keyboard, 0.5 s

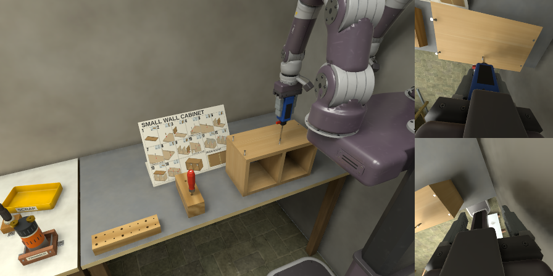R 629 482 1039, 0 100 -1, 99 0 17, 80. L 294 495 887, 3 100 -2, 93 -2 37, 46. Base. Camera 1659, -1 57 82, 100 2 0

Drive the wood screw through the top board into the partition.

R> s1 L> d1 r4 s1 x9
